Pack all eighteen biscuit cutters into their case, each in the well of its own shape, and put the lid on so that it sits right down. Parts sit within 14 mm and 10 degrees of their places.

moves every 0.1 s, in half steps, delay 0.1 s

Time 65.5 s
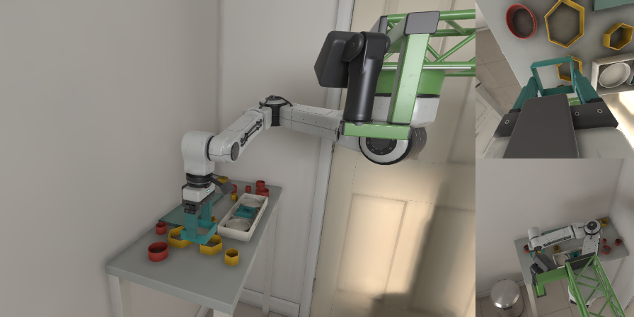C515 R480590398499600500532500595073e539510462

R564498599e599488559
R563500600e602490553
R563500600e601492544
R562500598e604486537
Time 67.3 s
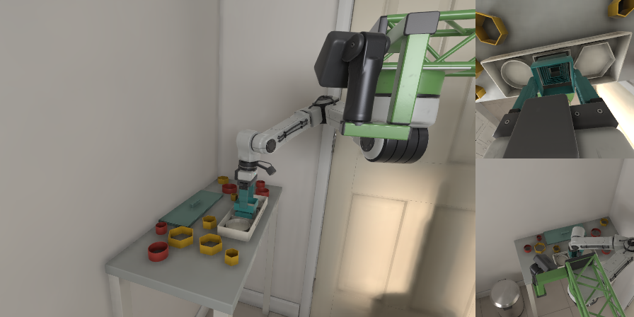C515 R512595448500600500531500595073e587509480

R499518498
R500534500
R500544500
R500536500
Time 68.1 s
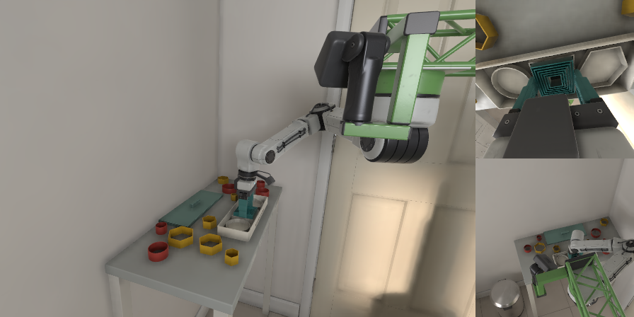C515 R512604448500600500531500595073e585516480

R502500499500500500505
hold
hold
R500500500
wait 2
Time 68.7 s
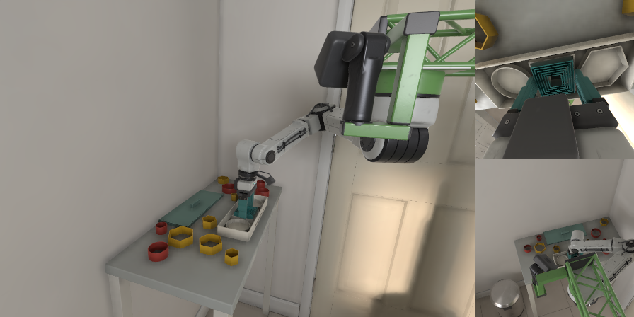C515 R512604448500600500531500595078e586516480

R500496500
R500476500
R501456506e511464498
R502452538e525462499
R505464574e537470499
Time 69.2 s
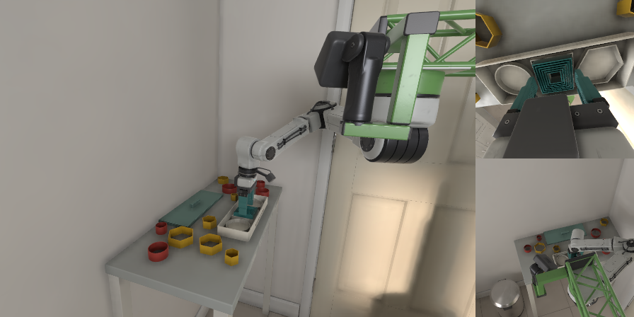C515 R512598449500600500531500595078e588510480

R508480598e539482500
R508492603e535492500
R509496604e531498500
R509498604e519504500
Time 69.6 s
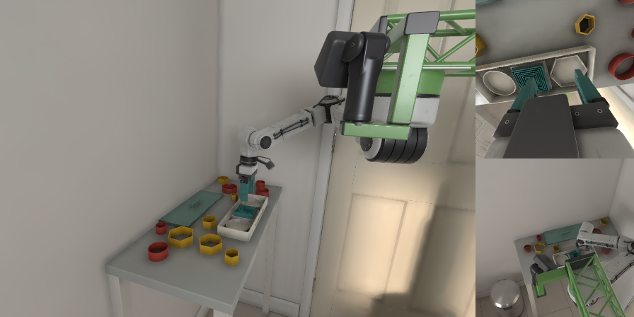C515 R513595466500600500531500595078e593508480

R508498605e514508501
R508500605e507506500
R509502604e503508501
R507502601e494512501
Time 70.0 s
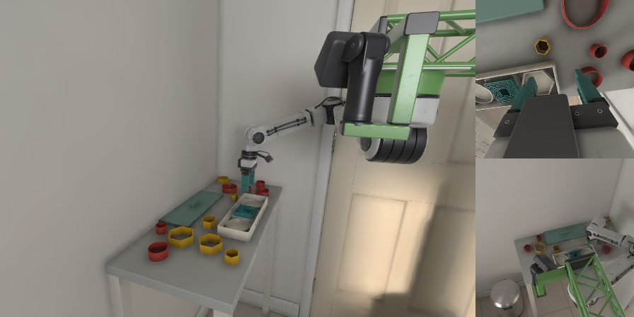C515 R515595488500600500531500595078e596510480

R508506591e488518503
R507510577e488522503
R504516553e489520502
R501522529e491514501
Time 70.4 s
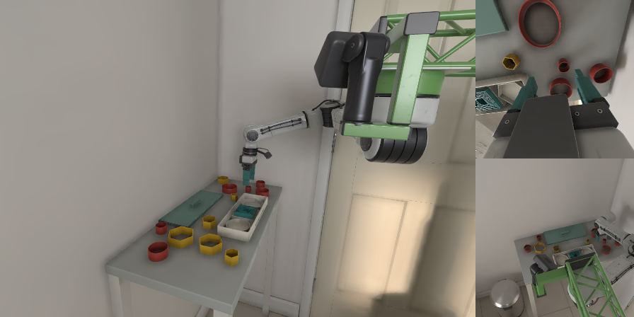C515 R517596509500600500531500595078e594514481

R500518512e496510500
R499508503
R500504500
hold
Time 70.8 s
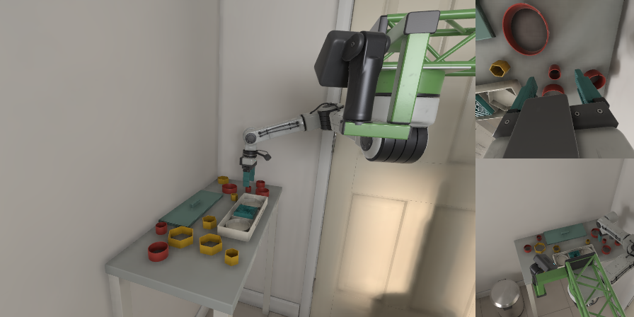C515 R517599511500600500531500595078e593516481

hold
hold
R500516500500500500463
R500532500
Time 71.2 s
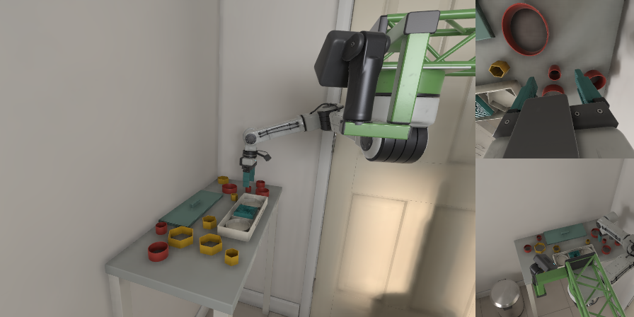C515 R517600511500600500531500595078e593516481

R500532500
R500516500
R500506500
hold
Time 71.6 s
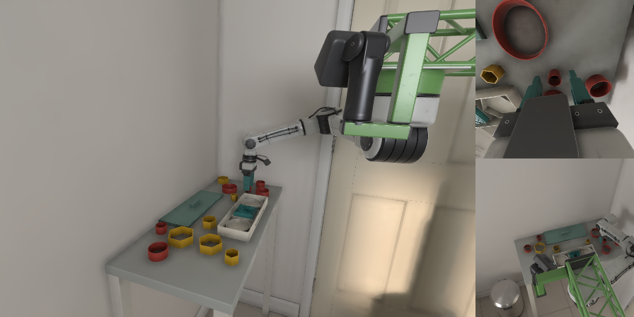C515 R517605511500600500531500595051e592519481

hold
hold
R500498500500500500484
hold
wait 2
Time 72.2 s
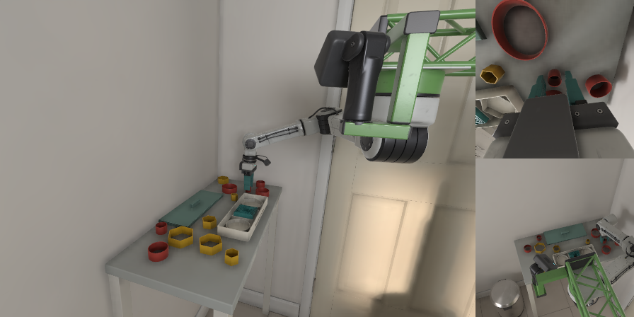C515 R517605511500600500531500595034e592520481

hold
hold
R502494499
R501466497
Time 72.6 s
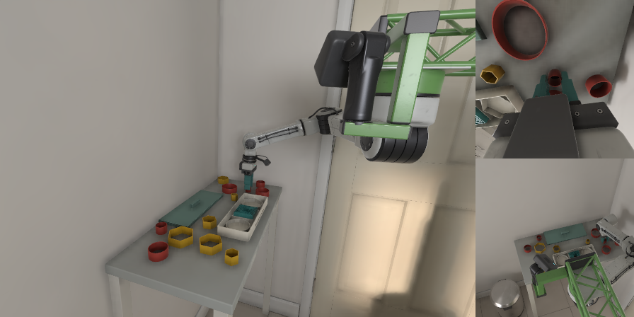C515 R517605511500600500531500595028e592520481

R499434494e508458498
R495426468e511446496
R491438435e513448494
R487462409
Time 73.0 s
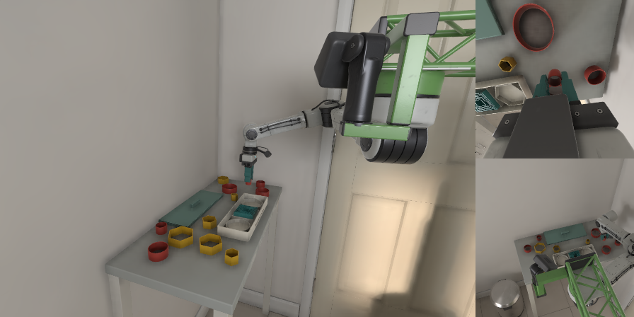C515 R516592505500600500531500595028e595510480

R486482399
R485496394e496484498
R486498392e492486498
R486500392e483492499
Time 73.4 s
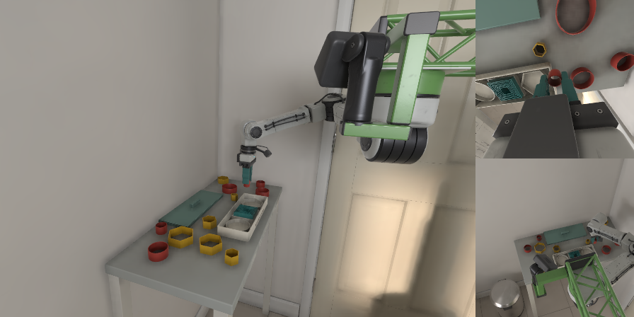C515 R513590483500600501531499595028e595506480

R484500393e478492499
R484500393e471494499
R484500393e464498498
R484500393e458498497
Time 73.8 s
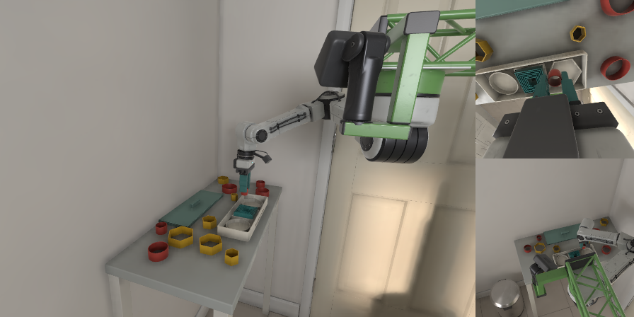C515 R510590463500600501531499595028e591505479

R485500394e453498496
R486500392e445500494
R485502394e439504492
R487508405e441508491
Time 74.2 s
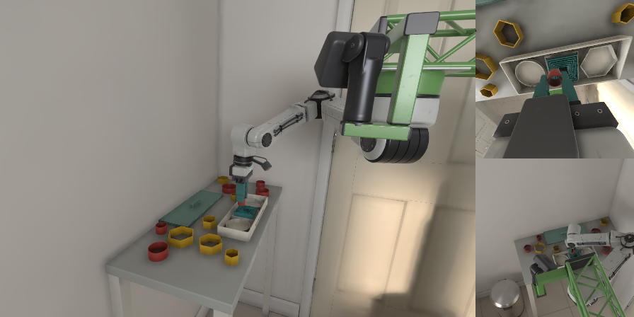C515 R506590438500600501531499595028e577504478

R490514422
R492518449
R495520473
R500516488
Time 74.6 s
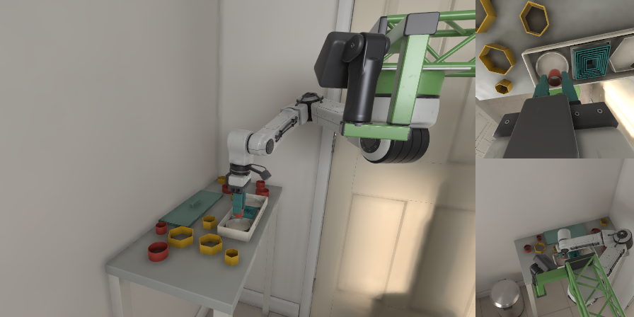C515 R504593427500600501531499595028e570507477

R500510496
R500504500
hold
hold
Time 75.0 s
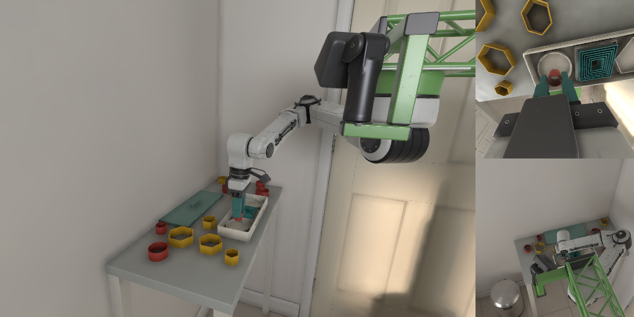C515 R504595426500600500531500595028e568509477

R500508500
R500518500
R500534500
R500544500
R500536500
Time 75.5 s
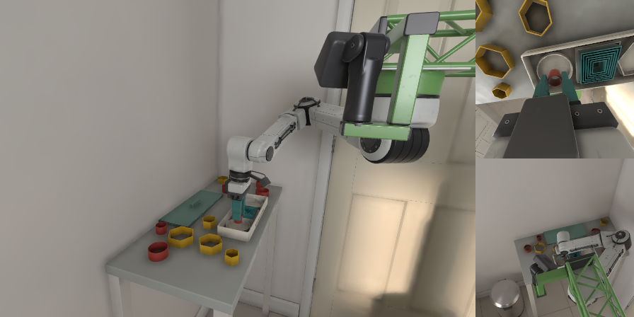C515 R504599426500600500531500595028e568512477

R500520500
hold
R500502500
hold
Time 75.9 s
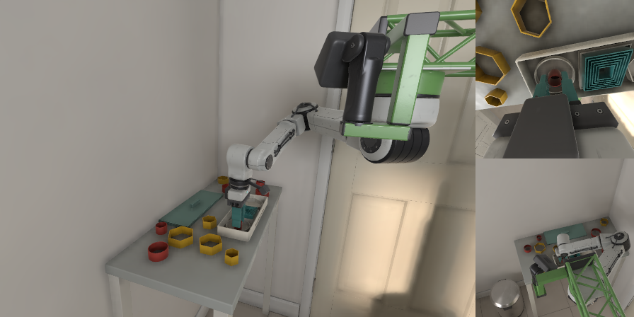C515 R504604426500600500531500595028e567516477

hold
R500502500500500500522
hold
hold
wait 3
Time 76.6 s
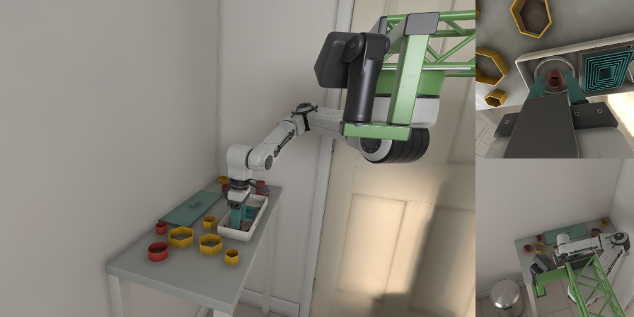C515 R504604426500600500531500595050e567516477

hold
hold
R500486500
R500464500e504468500
R480452498e489462493
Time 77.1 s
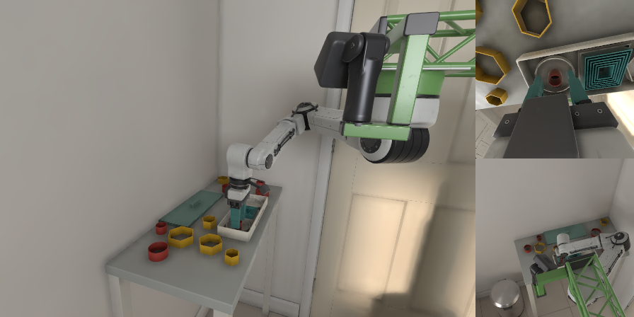C515 R504602426500600500531500595050e567516477

R445456494501500502500e464474487
R415472491500500504500e439488476
R402484489501500506500
R399494488
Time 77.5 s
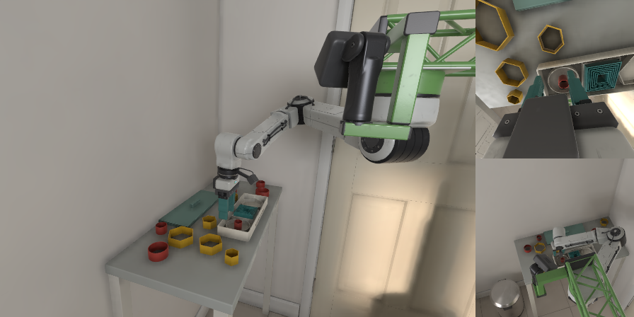C515 R492595425498600501531500595050e561510474

R397498488501500506500
R397498488501500506500
R398500489501500506500e430510458
R398500489503500505500
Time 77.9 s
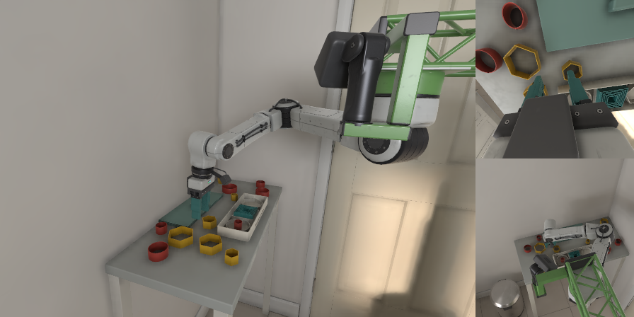C515 R468595422495600501531500595050e542514465

R396500490504500507500
R402504489502500508500
R415508491502500508500e446518453
R433514494e460514461
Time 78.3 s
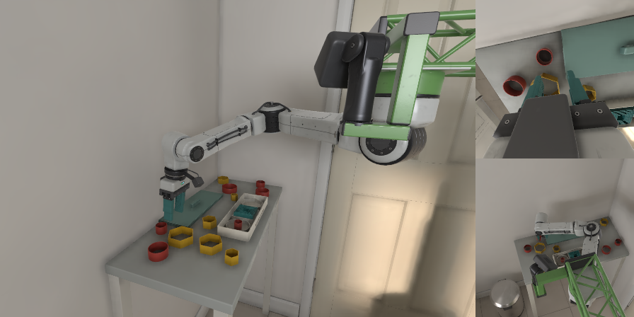C515 R450595420491600503531500595050e531517457

R457518495500500504500
R478520499
R493512500502500503500
R498506501
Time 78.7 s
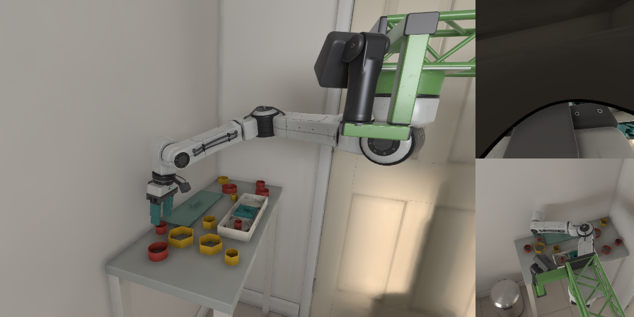C515 R441599419489599504532500595050e525520451

hold
hold
hold
R502518499
R503534501
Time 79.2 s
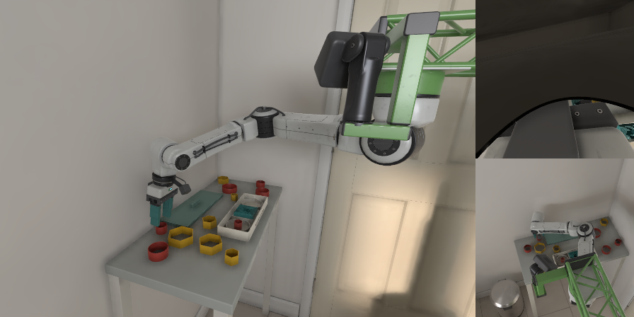C515 R441599419488599504531500595050e525521451

R503534501
R500518500
hold
R500502500
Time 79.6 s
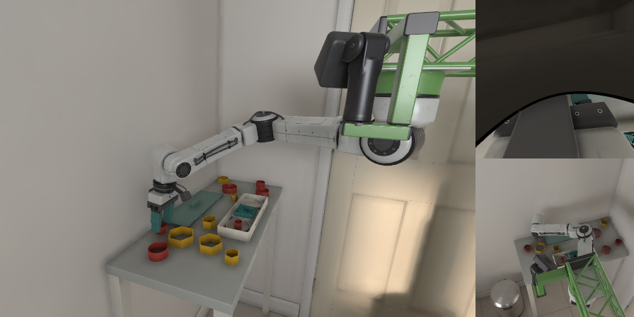C515 R442605419488599504531500595050e525525450

hold
hold
hold
R500498500500500500484
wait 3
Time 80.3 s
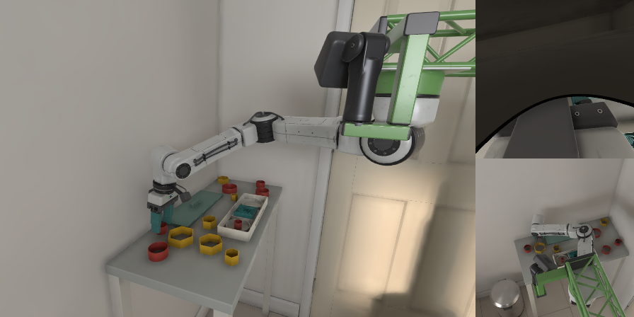C515 R442605419488599504531500595047e525525450

hold
hold
R500494500
R500464500e502474503
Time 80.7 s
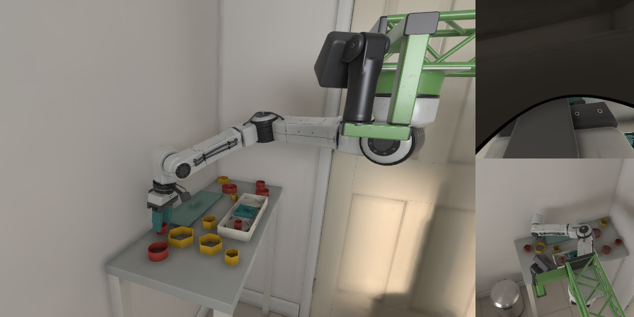C515 R441605419488599504531500595037e525524450

R507434500
R533426504
R564440506e547454544
R590462509e563460553
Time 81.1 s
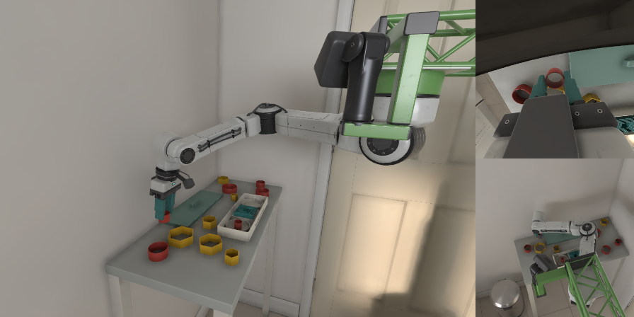C515 R446593420488599504532500595037e527518453

R602482511e571472555
R608496512e573480552
R608498512e579482550
R609500511e577482542
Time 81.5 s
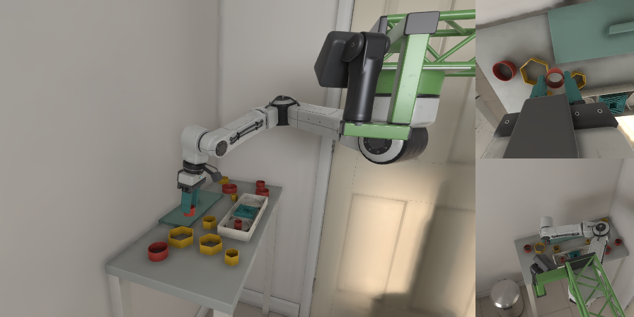C515 R467590422488599504531500595037e542511464

R609502511
R608502509
R605504511
R592508510e574496525
